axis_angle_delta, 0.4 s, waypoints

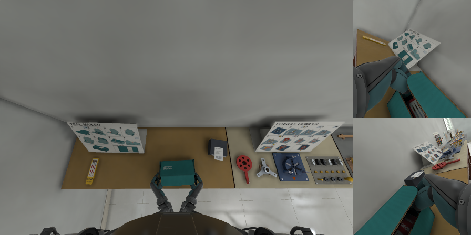R 159 -108 838, 89 24 -39, 31 -94 12, 0, tips 17 40 124, 16 55 126, 7 45 62, -10 43 56. L 157 105 841, 89 -25 -38, -31 -94 -10, 0, tips 17 -38 124, 17 -53 125, 6 -45 62, -10 -43 56. Base. Head 0 69. Camera 216 0 1696, 36 0 -93, 0 -100 0

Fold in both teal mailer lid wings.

right position: 0.1 0.2 -0.1; rotation: 0.27 0.30 0.92 0.5; thumb: -0.3 1.0 -0.4; index: 0.2 -1.5 -0.6; middle: 0.0 0.0 0.1; ring: 0.0 0.0 0.0
left position: 0.0 0.0 0.0; rotation: 0.06 0.32 -0.94 0.2; gripper: 1.1; thumb: -0.1 1.1 0.0; index: -0.2 -1.3 -0.1; middle: 0.0 0.1 0.3; ring: 0.0 0.1 0.4
base: 0.0 0.0 0.0
